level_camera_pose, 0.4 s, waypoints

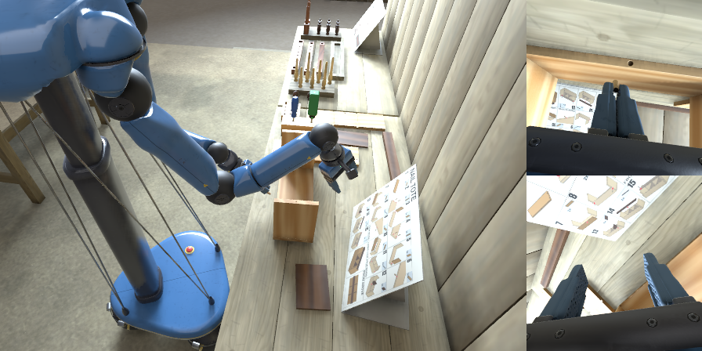R 252 754 761, 42 89 17, -70 44 -56, 70. L 2 919 879, 75 65 -17, 22 0 98, 6. Base. Camera 993, 0 69 72, 100 1 0
R563689440542589517430544444070 L501730470575565483522500598006 B500500500

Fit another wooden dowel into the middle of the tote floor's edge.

L501730470575565483522500598000 B494474560
